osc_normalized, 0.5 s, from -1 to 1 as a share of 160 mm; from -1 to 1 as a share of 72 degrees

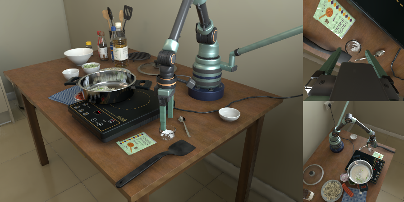R 398 141 70, 0 0 -100, -87 -49 0, 78. Camera 948 721 556, -57 -69 -45, -76 65 -3

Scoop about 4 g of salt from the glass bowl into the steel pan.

[0.001, 0.006, -0.117, 0.000, 0.000, 0.000, -0.94]
